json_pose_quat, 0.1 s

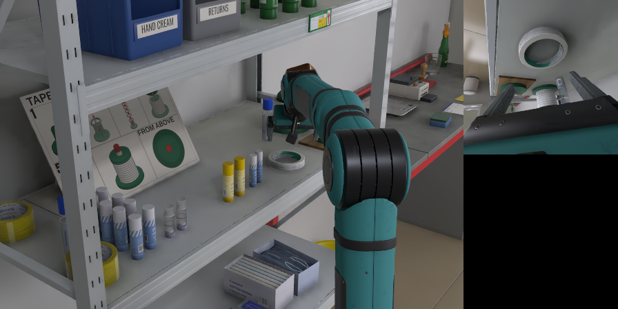R 445 -712 74, 26 -56 -78, 90 43 0, 110. Base. Camera -65 787 715, 38 -83 -40, -91 -41 0
{"arm": {"position": [0.445, -0.712, 0.074], "rotation": [0.277, 0.504, 0.799, -0.177], "gripper": 0.110}, "base": [0.000, 0.000, 0.000]}

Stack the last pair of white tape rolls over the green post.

{"arm": {"position": [0.445, -0.678, 0.063], "rotation": [0.275, 0.498, 0.804, -0.172]}}
